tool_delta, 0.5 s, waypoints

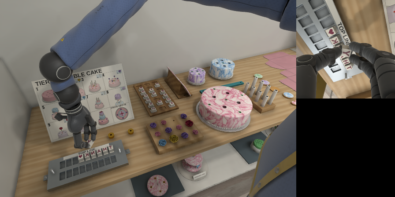R -276 618 482, 1 100 2, 13 -2 99, 14, tips 0 -19 176, 15 16 178, -15 19 178. Camera 1563, -2 64 77, 100 3 0

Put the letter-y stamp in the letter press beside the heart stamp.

R556445529500502435486t500505498i500497499m500494498
